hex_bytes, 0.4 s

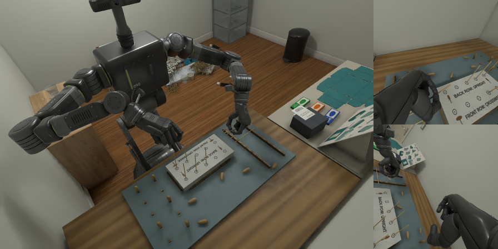R -113 580 465, 24 94 -23, 93 -29 -22, 19, tips 16 23 106, 17 70 107, 6 44 74, -10 40 66, -21 39 59. L 122 751 645, -55 81 -22, -52 -13 85, 0, tips 18 -39 106, 19 -52 108, 7 -45 65, -10 -41 58, -22 -41 53. Base. Camera 878, -7 72 69, 100 10 0

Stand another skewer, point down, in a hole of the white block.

800800800800800800CBE800800800800800800800800800800800800800800800A318AF848804B9D89CFFF800800800800800800800800800800800800800800800800800800
